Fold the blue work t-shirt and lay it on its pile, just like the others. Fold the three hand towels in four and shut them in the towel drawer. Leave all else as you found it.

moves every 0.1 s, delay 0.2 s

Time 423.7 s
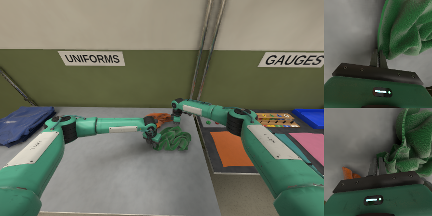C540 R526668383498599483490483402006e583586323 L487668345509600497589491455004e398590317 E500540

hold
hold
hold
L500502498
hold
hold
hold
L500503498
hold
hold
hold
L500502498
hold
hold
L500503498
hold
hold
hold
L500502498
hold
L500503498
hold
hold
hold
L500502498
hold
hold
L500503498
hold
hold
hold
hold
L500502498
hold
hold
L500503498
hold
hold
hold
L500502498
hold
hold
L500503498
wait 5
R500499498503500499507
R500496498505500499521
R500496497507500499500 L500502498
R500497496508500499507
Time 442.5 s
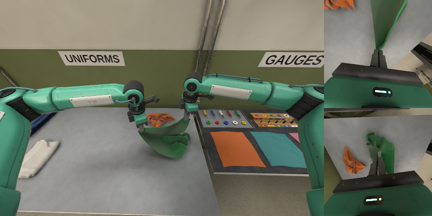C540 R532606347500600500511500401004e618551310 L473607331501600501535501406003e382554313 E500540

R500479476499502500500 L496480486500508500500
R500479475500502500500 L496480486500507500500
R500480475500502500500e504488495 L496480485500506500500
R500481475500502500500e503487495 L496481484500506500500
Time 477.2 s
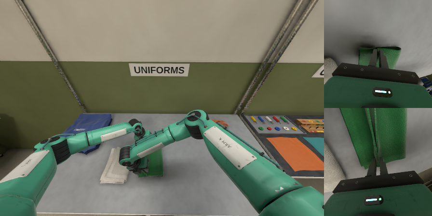C540 R476683311534594503594466500010e539588322 L476683358535594497594465501008e388607303 E500540

R500499499
L501500499
R502499500 L502500499
hold
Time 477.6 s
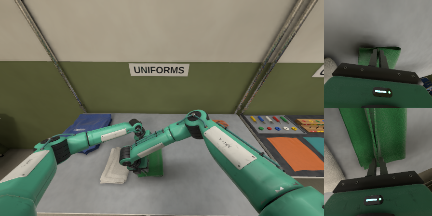C540 R476683311534594503594466500010e538588322 L476683358534594497594466501008e388607303 E500540

hold
hold
R496500498 L499499499
R491501498 L496499499
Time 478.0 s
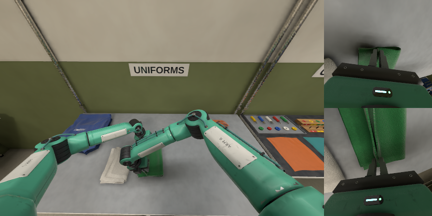C540 R476683312534594503594466500010e539588322 L476683358534594497594466501008e388607303 E500540

R489501498 L495498499
R490501498e492508495 L495498499
R490501499e493512494 L495499500
R491501498e494513494 L495499500
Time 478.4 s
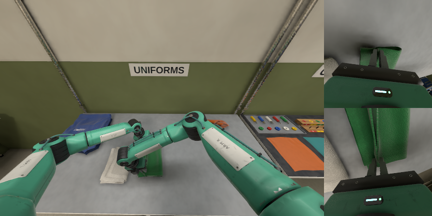C540 R472684311534594503594466500010e535590320 L475683358534594497594466501008e387607302 E500540

R495500499
hold
L501499499
hold
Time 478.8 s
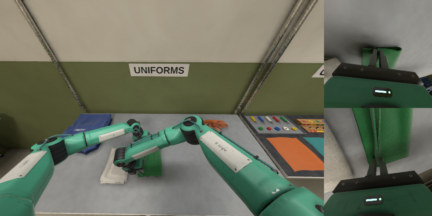C540 R469684311534594503594466500011e534593319 L473683358534594497594466501008e386607302 E500540

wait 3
R497498499500500501510 L497499499500500502513
R494497499500500504516 L493499499500501504518
R491497499500499507500 L488499499500501507500
R489498499501499510500 L485500499500500511500
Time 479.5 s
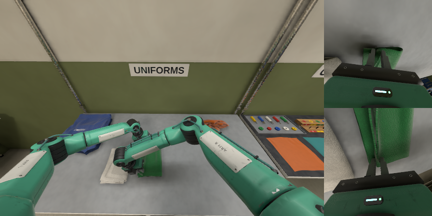C540 R468684311532595503595468500027e534593319 L471683358532595497595468501026e385606302 E500540

R489499499501500512500 L485500499500500512500
R490499499500500512503 L486499499500501512503
R494498500500501509500 L490498499500501509500
R499496500500501505500 L495495499500501505500
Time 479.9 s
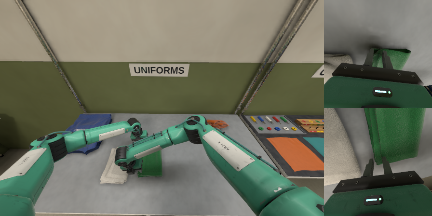C540 R463684311516599504599484500030e539594320 L465684358516599496599484500029e386603304 E500540

R501493499500501504500 L497493499500502504500
R502490498500502504500 L497490498500502504503
R503487498500502504500 L499486498500502504500
R503484498500502504503 L500483498500502504500
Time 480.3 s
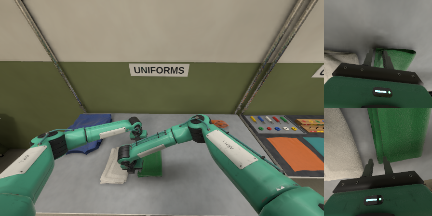C540 R462681311509600503600491498030e543593321 L463681358509600496600491498032e387601306 E500540

R505481498500502504500 L500481498500502504500
R506479498500502504500 L500479498500502504500
R508477499500502504500 L500476498500502504500
R509477498500501503500e515486506 L500476497500502503503
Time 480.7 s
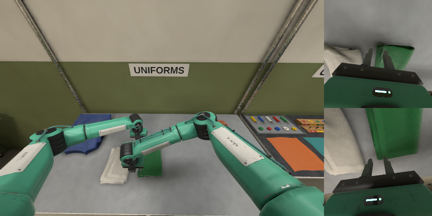C540 R464673311503600503600497495033e549590323 L462674357503600496600497495032e386597307 E500540

R506484498 L500484498
hold
R501499499500501500500 L501499499
hold
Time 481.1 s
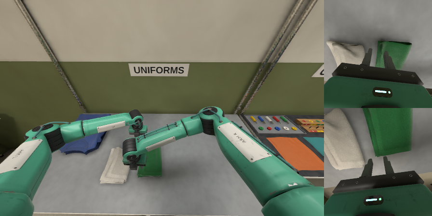C540 R466667310500600503600500494033e552585325 L461667357500600496600499493035e385594308 E500540

hold
hold
hold
hold
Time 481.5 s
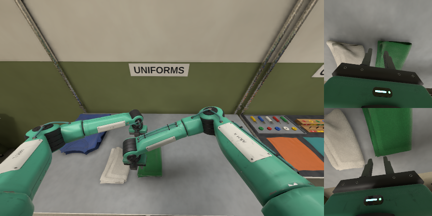C540 R466667310500600503600500493033e553585325 L462667357501600496600499493035e386594308 E500540

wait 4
R520488502500507500500 L497485496501504501500
R538477505499514501500 L494472493502509501500
R546472507499517501500 L494466492502511500500
R546474507499518500500 L494469491501510500500
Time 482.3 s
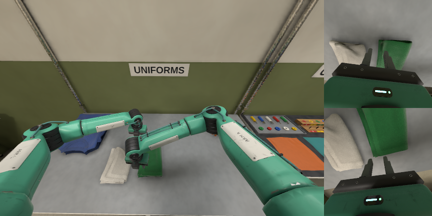C540 R474662311500600503599500483033e562583326 L461661356500600497599500487035e384591308 E500540

R545475509499518500500 L493471492501510500500e489481498
R543476510498517500500 L493473492501511500500e489483497
R543476512499517500500 L493475493501510500500
R544477513499517500500e546482490 L494477492500509500500
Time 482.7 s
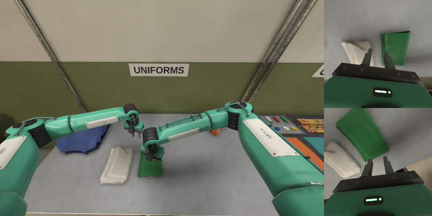C540 R493652315500600501591501458033e583577325 L457649353500600500596500471035e377583306 E500540

R544478514500517500500 L494478492500509500500
R543479516500516500500 L494478493500509500500
R542479518500516500500 L494479493500508501500
R542480520499517500500 L494480493500508500500
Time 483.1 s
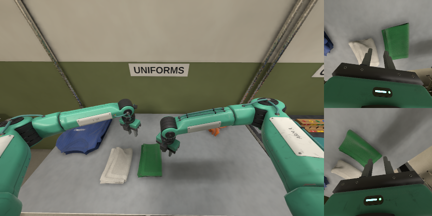C540 R511642322499600501577501437033e602570319 L454640350500600500591500458035e373579304 E500540

R543481522500517499500 L495481493500508500500
R542481523500517499500 L494483492500508500500
R542481525500516500500e529488480 L494484493500508500500
R541482527500516500500e526488481 L495485493499508500500
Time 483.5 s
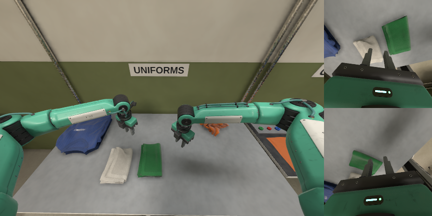C540 R529634331500600500559500419033e619565311 L451632347500600501585501448035e369575302 E500540

R541483528500517500500e522490483 L495486493499508500500
R538485527500516499500 L495489493500508500500
R524490516500509499500 L497493495500505500500
R508496505500503500500
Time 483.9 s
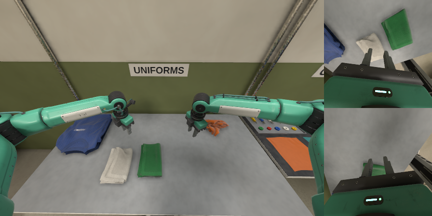C540 R546627344500600500537500407033e629561302 L449626344500600500578500438035e367572300 E500540

L499499499
hold
hold
hold
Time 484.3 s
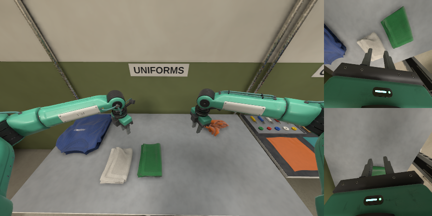C540 R548626345499600500535500406033e630560301 L448626344500600500577500436035e367572300 E500540

R499499498
hold
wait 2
B500499500
B500493500
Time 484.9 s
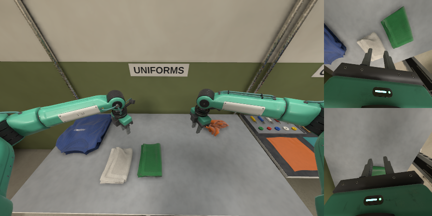C540 R548626345500600500535500406033e630560302 L448626344500600500577500437035e367572300 E500540

B500484500
B501474501
B501466501
B501459501
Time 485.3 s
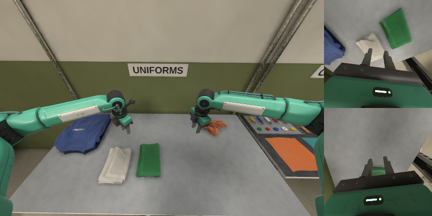C540 R549626345500600500535500406033e632560302 L449626344500600500577500437035e368572300 E500540

B501452501
R500499498 B502446502
B502441502
B502437501
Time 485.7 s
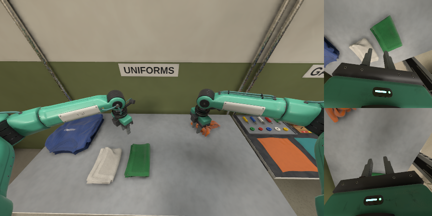C540 R548626345500600500535500406033e631560302 L449626344500600500577500437035e367572300 E500540

B501433501
B502430501
B502429502
B502430502
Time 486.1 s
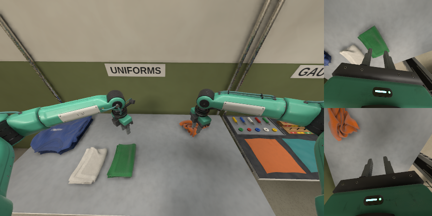C540 R548626345500600500535500406033e630560302 L449626344500600500577500437035e367572300 E500540

B502431502
B502433501
B501436501
B501441501
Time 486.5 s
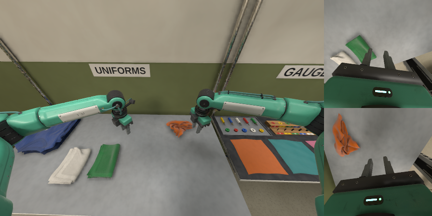C540 R548626345499600500535500406033e630560301 L448626344500600500577500437035e366572300 E500540

B502446502
B502452501
B501459501
B500466501
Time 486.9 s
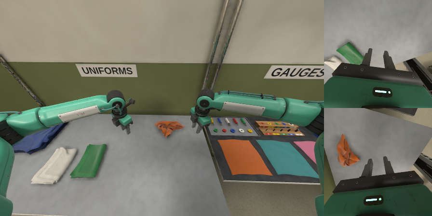C540 R548626345499600500535500406033e629560302 L448626344499600500577500437035e366572300 E500540

B500474501
B501483500
B501492500
hold
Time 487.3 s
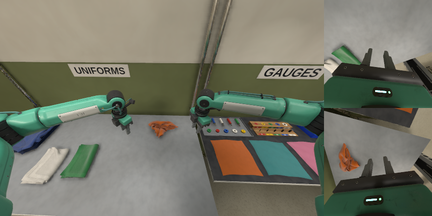C540 R547626345499600500535500406033e629560302 L448625344499600500577501437035e365572300 E500540

hold
hold
hold
hold
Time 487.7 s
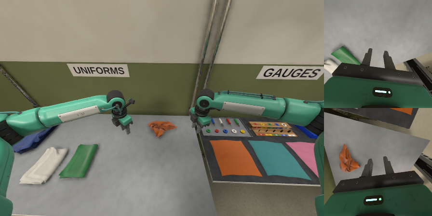C540 R548626345500600500535500406033e630560301 L449626344500600500577500437035e367572300 E500540

hold
hold
hold
B502500500
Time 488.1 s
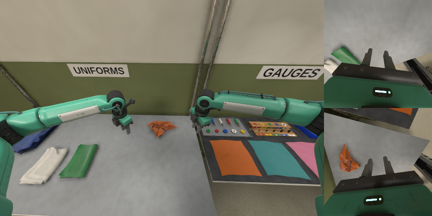C540 R548626345500600500535500406033e630560301 L448626344500600500577500437035e366572300 E500540

B510501500
B521501500
B529501500
B529501500
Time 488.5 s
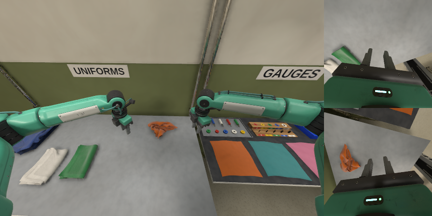C540 R548626346500600501535501406033e630561304 L448625345500600500577501437035e367572302 E500540

B521501500
hold
hold
hold
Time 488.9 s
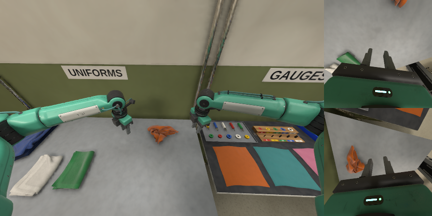C541 R548627343500600499535499406033e630560298 L449626343500600499577500436035e367571297 E500540

hold
hold
hold
hold
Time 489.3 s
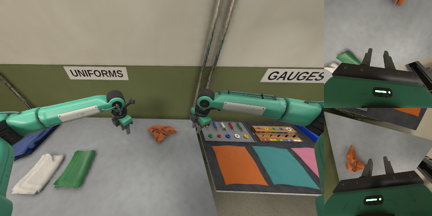C540 R548626345500600500535500406033e630560302 L448626344500600500577500437035e367572301 E500540

hold
hold
hold
R500501500 L500501500
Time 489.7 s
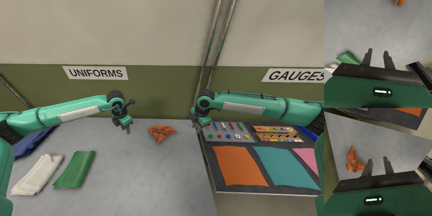C540 R548626345500600500535500406033e630560302 L448626344500600500577500436035e367572300 E500540

R500506500e498507502 L500506500e501507501
R500512499e499514501 L500512499e501514501
R500518498e499520501 L500518498e501520501
R500523499e499523501 L500523499e501523501
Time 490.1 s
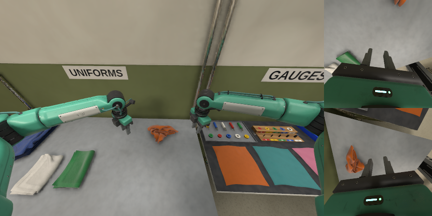C540 R548626345500600500535500406033e630561302 L448626344500600500577500437035e367572300 E500540

R500527499e498526502 L500527499e502525501
R500522499e498522501 L500522499e502522501
R500517499e499518501 L501516499e501518501
R500515499e499517501 L500515499e501517502
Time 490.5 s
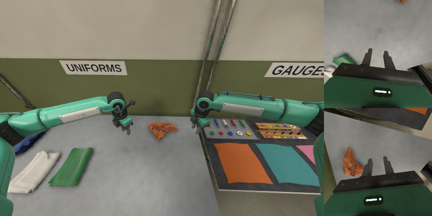C540 R548628345500600500535500406033e630562302 L448628344500600500577500437035e367573299 E500540

R500518498e499521501 L500518498e501520501
R500519499e499521501 L500518499e501520501
R500518499e499520501 L500518499e501520501
R500519499e499520501 L500519499e501521501
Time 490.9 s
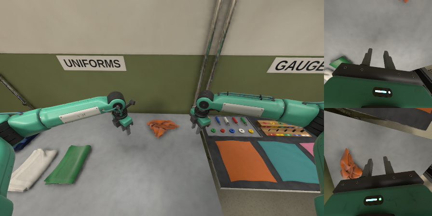C540 R548628345500600500535500406033e630561302 L448627344500600500577500437035e367573300 E500540

R500518499e499520501 L500518499e501521501
R500514499e499518501 L500514499e501518502
R500506499e499511501 L500507499e502511502
L500501499
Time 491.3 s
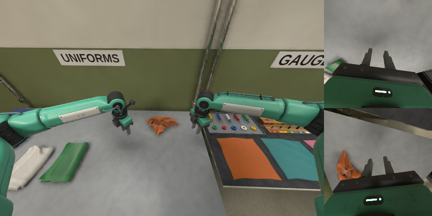C540 R548627345500600500535500406033e630560302 L448626344500600500577500437035e367572300 E500540

hold
hold
hold
R498501513500507500500 L508501516500506500500
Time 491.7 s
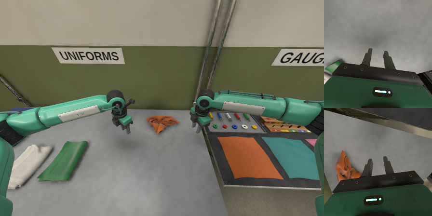C540 R548626345500600500535500406033e630560302 L448626344500600500577500437035e367572300 E500540

R495501527500514500500 L516501532500511500500
R493503533500517500500 L519502539500513500500
R493504533500517500500 L518504538500514500500
R492503531500516500500 L517504537500514500500
